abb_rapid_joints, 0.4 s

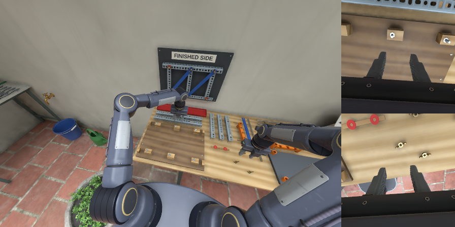R joints 4 24 -19 110 -17 41 -3, 401 -346 961, 0 0 -100, -10 -99 0, 44. L joints 6 65 44 67 -60 78 44, 584 69 964, 0 0 -100, 0 -100 0, 44. Torso joints 579. Base. Camera 50 21 1593, 67 13 -73, 20 -98 0
T_ROB_R: MoveAbsJ [4.4,23.6,-18.7,110.0,-17.2,41.3,-3.0], vmax, fine, tool0;
T_ROB_R: g_MoveTo 44.2;
T_ROB_L: MoveAbsJ [5.8,65.0,43.8,66.8,-59.9,77.7,44.5], vmax, fine, tool0;
T_ROB_L: g_MoveTo 44.1;
Set_torso [579.4];
Set_base [0.0,0.0,0.0];

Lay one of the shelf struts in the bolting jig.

T_ROB_R: MoveAbsJ [4.2,23.5,-18.7,110.2,-17.2,41.3,-2.8], vmax, fine, tool0;
T_ROB_L: MoveAbsJ [6.0,64.8,43.9,67.0,-59.9,77.7,44.4], vmax, fine, tool0;
Set_base [13.8,-90.3,0.0];
